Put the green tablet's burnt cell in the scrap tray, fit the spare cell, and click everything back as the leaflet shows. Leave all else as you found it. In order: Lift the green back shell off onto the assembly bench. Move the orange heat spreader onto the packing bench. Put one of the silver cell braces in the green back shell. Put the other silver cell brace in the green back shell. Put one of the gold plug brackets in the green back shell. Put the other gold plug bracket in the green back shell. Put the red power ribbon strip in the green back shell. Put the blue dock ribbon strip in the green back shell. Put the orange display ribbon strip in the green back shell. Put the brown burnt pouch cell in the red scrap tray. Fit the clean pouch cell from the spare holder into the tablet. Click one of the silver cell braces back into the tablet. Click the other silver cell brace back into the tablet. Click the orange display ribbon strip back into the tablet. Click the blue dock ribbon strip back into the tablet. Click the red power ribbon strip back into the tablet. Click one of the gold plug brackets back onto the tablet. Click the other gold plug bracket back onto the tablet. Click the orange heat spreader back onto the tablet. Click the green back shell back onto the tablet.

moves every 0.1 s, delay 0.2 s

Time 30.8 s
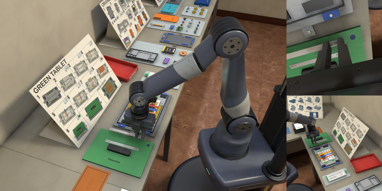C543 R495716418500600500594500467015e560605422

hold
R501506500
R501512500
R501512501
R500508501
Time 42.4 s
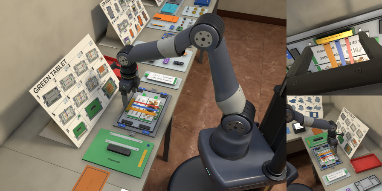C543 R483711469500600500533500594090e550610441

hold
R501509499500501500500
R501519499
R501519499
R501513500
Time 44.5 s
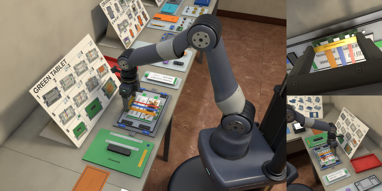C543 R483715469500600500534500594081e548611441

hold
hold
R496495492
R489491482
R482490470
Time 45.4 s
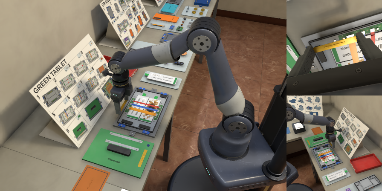C543 R474710454500600501534499594081e546611436

R474500456
R474500455
R474501457
R476506461
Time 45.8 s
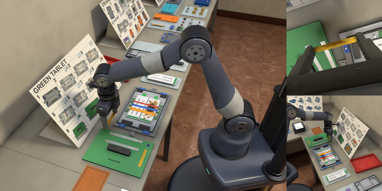C543 R461710432500600501534499594081e537616427

R478512464
R485515473
R491514482499499501500
R496508492
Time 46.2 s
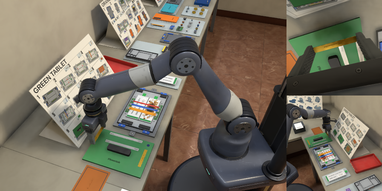C543 R452715416500600500534499594081e529623421

hold
R500499501500500500500
hold
R501499500
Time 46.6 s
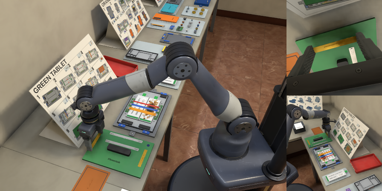C543 R450717414500600500533500594081e527624420

hold
hold
R501499501
hold
R501499501
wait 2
R503506500
R504512499
R504511499
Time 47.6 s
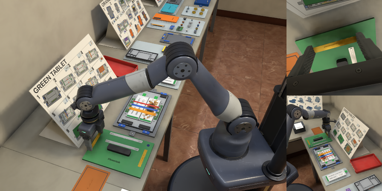C543 R451717414500600500533500594081e527624420

R502506500
R501503501
R501501501500500500510
R501499500500500500509
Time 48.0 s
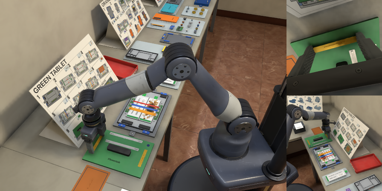C543 R452722414500600500533500594081e527625420

hold
R500499500
hold
hold
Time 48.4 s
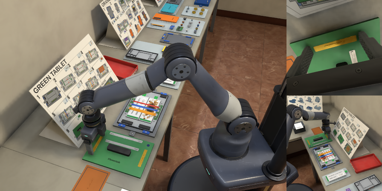C543 R452722414500600500533500594090e527625420

hold
R501492501
R502486502500499500460
R508482506500495500460
R516482512500490500460
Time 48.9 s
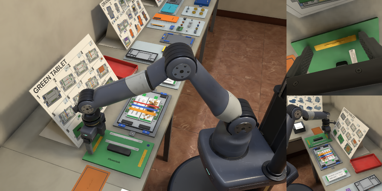C543 R452719414500600500533500594085e528624420

R527480521500482500460
R537481528500474500460
R541488532500471500460
R543496534500470500464
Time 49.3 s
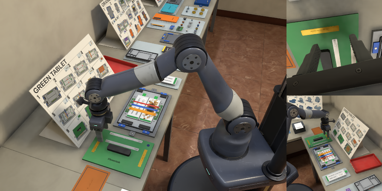C543 R460712421500600500513500599053e534618422

R545499535500469500500
R544499534500469500500
R544499535500469499500
R544499535500469499500
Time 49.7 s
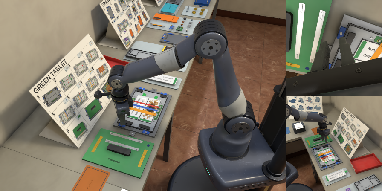C543 R479710436499600500468500595017e549609428

R544499534501469500500
R543500533501469500500
R541500532500470499500
R538501531500472499500
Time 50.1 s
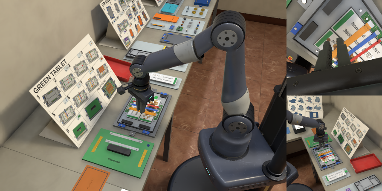C543 R498710451499600500428500570013e563604431

R531501525501478500500
R522501517501484500500
R512501510
R503500504500498499500
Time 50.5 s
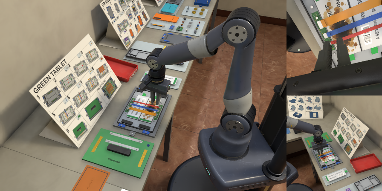C543 R513710463499600499408500538013e572602432

hold
hold
hold
hold
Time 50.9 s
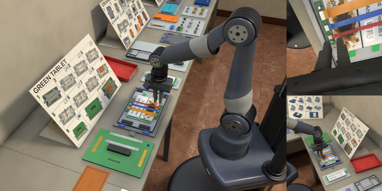C543 R514711465500600499406501534013e573602433

R499500500
hold
hold
R500500500
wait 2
R500510500
R500520501500499500500
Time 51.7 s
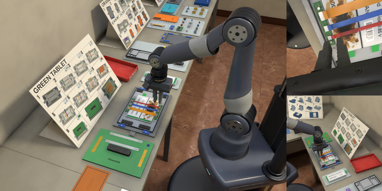C543 R514711465500600500406501534013e573602433

R500520501
R501514500
R501508500
R500503500
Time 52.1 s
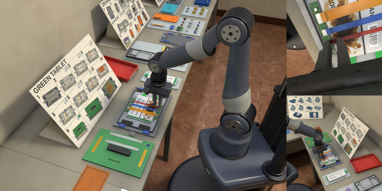C543 R514718465501600499406501533013e568603436

hold
hold
R500500500500500501488
hold
hold
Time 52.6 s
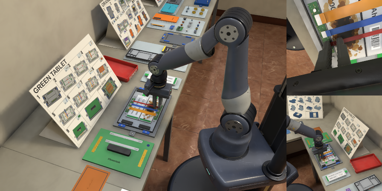C543 R514719465500600500406500533013e568603436

hold
R500499500
R500495500
R500491500
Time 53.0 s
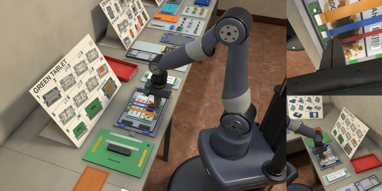C543 R514719465500600499406500533000e568603436

R500487500
R500487500
R500492500
R500497500
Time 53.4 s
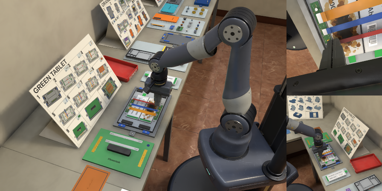C543 R514715465500600500406500533000e571602434

hold
hold
R496495491
R491490479
R486490466
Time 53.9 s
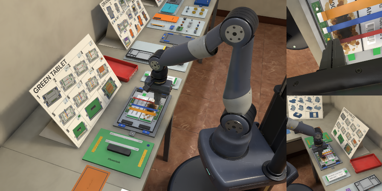C543 R514714465500600500406500533000e571602434

R482494455
R479497450500500500500
R478499449
R478500448
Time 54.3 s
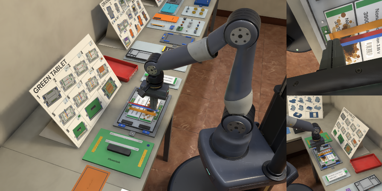C543 R508710451500600500406500533000e572601430

R479501450
R479505452
R481509456
R486512468
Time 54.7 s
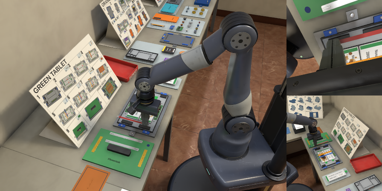C543 R499710429500600501406500533000e567602425

R491514479
R496510489
hold
R500499500500500500500
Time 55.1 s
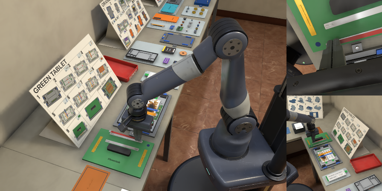C543 R493716413500600500406500533000e558605421

R500499501
hold
hold
hold
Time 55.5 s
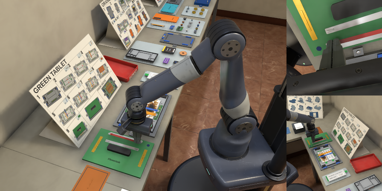C543 R492716413500600500406500533000e558605420

R499507502
R498513502
R498512502
R500508501
hold
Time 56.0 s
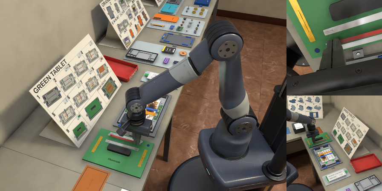C543 R492719413500600500406500533000e556606420

R501501500500500500510
R500500500
hold
hold
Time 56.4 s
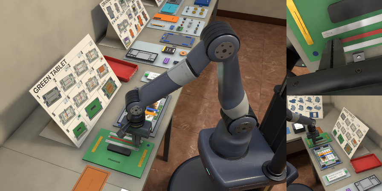C543 R492721413500600500406500533006e554607420

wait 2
R500493501
R501486502500500500503
R504483508
R508483516
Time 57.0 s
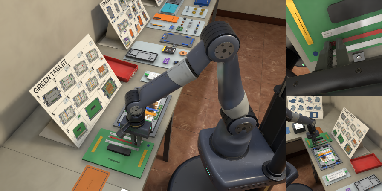C543 R492720413500600500406500533010e555606420

R513483527
R517484537
R519490543
R521496544
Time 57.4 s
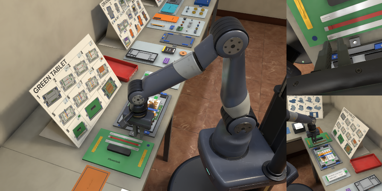C543 R495713420500600500406500533013e562604423

R521499545
R520500545500501500500
R520501544
R519502541
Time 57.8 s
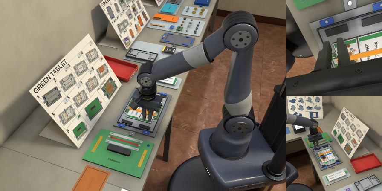C543 R503710440500600500406500533013e570602427

R514502531
R510501523
R505501512
R502500504
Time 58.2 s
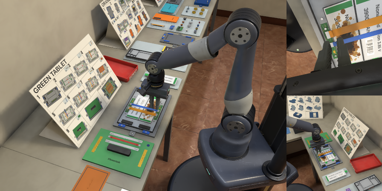C543 R511711457500600499406500534013e573601431

hold
R500500500
R500502500
R500510500500499500500
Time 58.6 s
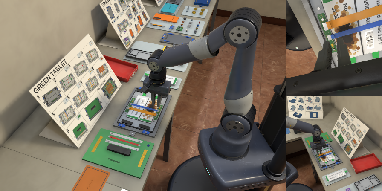C543 R512711460500600500406500534013e573601431

R500518500
R500519500
R500514500
R501508500
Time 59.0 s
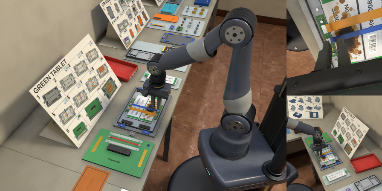C543 R512716460500600500406500533013e570602433

hold
R500501500
R500500500500500500487
hold
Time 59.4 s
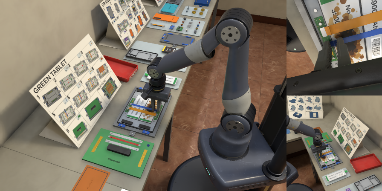C543 R512719460500600500406500533013e568603434

hold
hold
R500499500
R500496500
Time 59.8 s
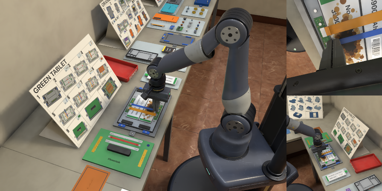C543 R512719460500600500406500533000e567603434

R500491500
R500486500
R500487500
R500492500
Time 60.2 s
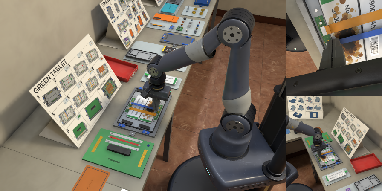C543 R512717460500600500406500533000e569603434

hold
hold
hold
R497495492
R493491482
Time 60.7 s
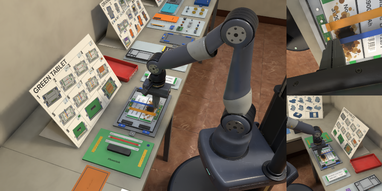C543 R512714460500600500406500533000e571602432

R487491470
R483493460
R481496456
R481499457
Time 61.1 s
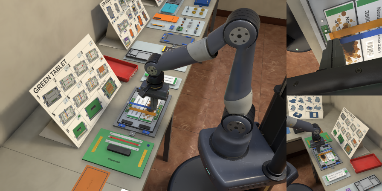C543 R509711452500600500406500533000e572602430

R481500456
R481500456
R481500456
R481500455
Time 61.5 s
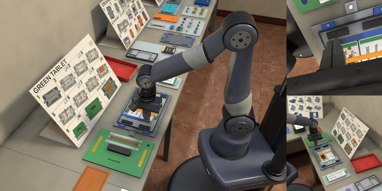C543 R501710433500600500406500533000e568602426

R481500456
R481501456
R482505458
R485510463
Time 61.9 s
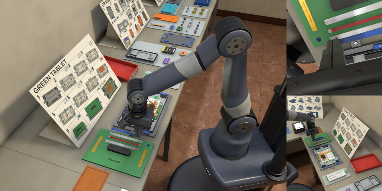C543 R491710410500600500406500533000e559605419

R488513472
R493513483
R497508492
R499502498
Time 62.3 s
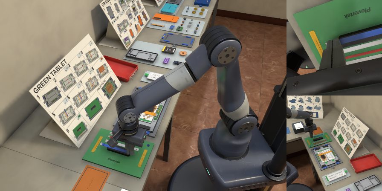C543 R485715396500600500406500533000e552608414

hold
hold
hold
hold
hold
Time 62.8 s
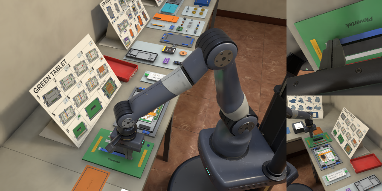C543 R485716395500600500406500533000e551609413

R501499501
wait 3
R501507501
R501513501
R500512500
R500508500
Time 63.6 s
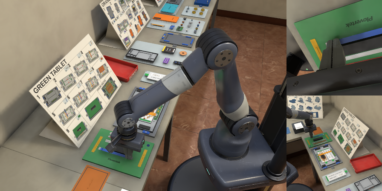C543 R485718395500600500406500533000e550609413

hold
R501501501500500500510
hold
hold
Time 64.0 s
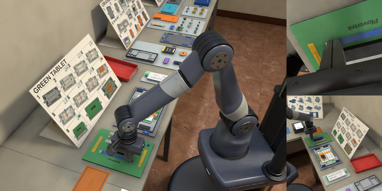C543 R485721395500600500406500533000e549610413

hold
hold
hold
R500493500
R500486501500500500503
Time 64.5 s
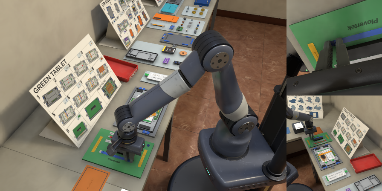C543 R485721395500600500406500533010e548610413

R504483508
R508483517
R513482530
R517483539
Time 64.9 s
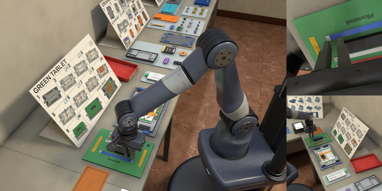C543 R487715398500600500406500533013e553607415

R520489545
R522496548
R521500547
R521500548
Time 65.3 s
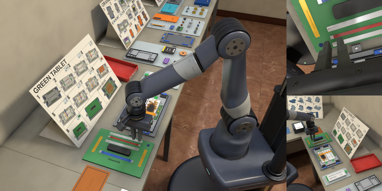C543 R493710414500600499406500533013e561604421

R521499548
R521500548501501500500
R520501546
R519501542
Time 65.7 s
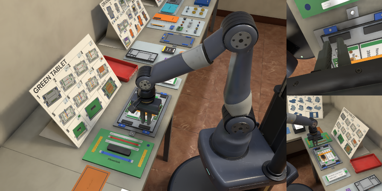C543 R502710435500600499406500534013e569602426

R515501534
R510502525
R505501513
R502500504
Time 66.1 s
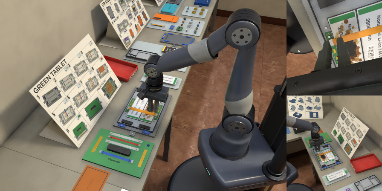C543 R510711453500600500406500534013e573601430

hold
hold
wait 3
R499500499
hold
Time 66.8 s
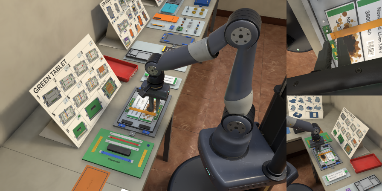C543 R510711454500600500406500534013e573601430

R500500500
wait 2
R501510500
R501519500500499500500
R500519501
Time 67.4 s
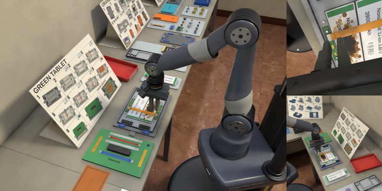C543 R510711454500600500406500534013e573601430

R500514501
R501508500
R500504500
R500501500
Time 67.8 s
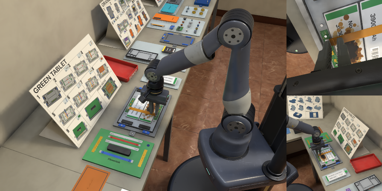C543 R510719454500600500406500533013e567603432

hold
R500500500500500500487
hold
hold
